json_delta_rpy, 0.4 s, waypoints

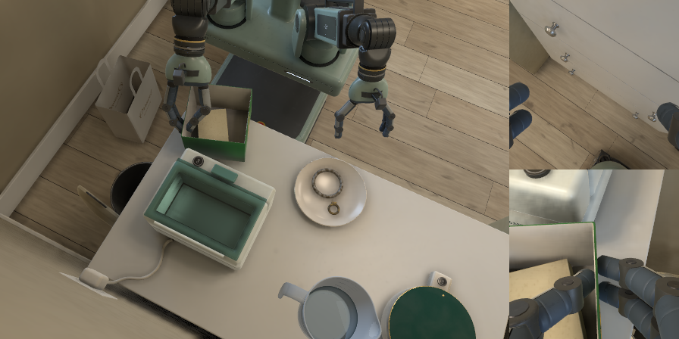R 640 48 1024, 63 22 -74, 33 -94 0, 0, tips 0 -6 146, 12 9 147, -12 9 147. L 410 396 895, 42 27 -87, 53 -85 0, 99, tips 0 59 146, 12 -58 147, -12 -58 146. Camera 951 328 1797, -34 -13 -93, -43 90 3

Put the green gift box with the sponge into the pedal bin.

{"right": {"position": {"x": 0.0, "y": -9.5, "z": 16.8}, "thumb": {"thumb_x": 0.0, "thumb_y": 15.9, "thumb_z": -8.1}, "index": {"index_x": 0.0, "index_y": -11.7, "index_z": -5.6}, "middle": {"middle_x": 0.0, "middle_y": -13.0, "middle_z": -5.4}}, "left": {"position": {"x": 0.0, "y": -0.3, "z": 0.2}, "thumb": {"thumb_x": 0.0, "thumb_y": 0.2, "thumb_z": -0.1}, "index": {"index_x": 0.0, "index_y": -0.1, "index_z": -0.1}, "middle": {"middle_x": 0.0, "middle_y": -0.6, "middle_z": -0.1}}}
